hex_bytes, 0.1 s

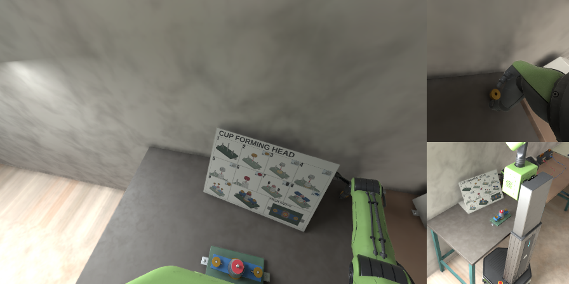R 559 743 314, 0 100 0, 85 0 53, 24, tips 15 20 125, 15 74 125, 6 44 74, -10 40 66. Base. Camera 767, 0 78 62, 100 0 0

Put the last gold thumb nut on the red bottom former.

7FE80480D800800800BED800800800800800800800800800800800800800800800
